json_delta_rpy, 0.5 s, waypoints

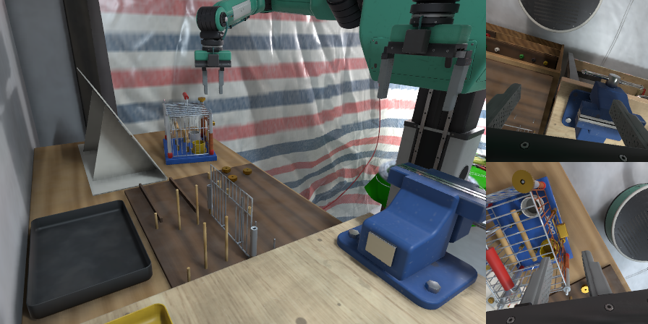R 383 -503 209, -1 0 -100, -89 46 1, 37. L 323 100 282, 0 0 -100, 0 100 0, 110. Base. Camera 911 373 387, -55 -74 -39, -81 59 2

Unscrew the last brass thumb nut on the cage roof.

{"right": {"position": {"x": -12.3, "y": -94.8, "z": 15.7}, "rotation": {"roll": -0.2, "pitch": -0.2, "yaw": -37.0}}, "left": {"position": {"x": 0.1, "y": 0.4, "z": 0.1}, "rotation": {"roll": 0.1, "pitch": 0.0, "yaw": 0.0}}, "base": {"forward": -0.1, "left": 0.0, "turn_left": 0.0}}
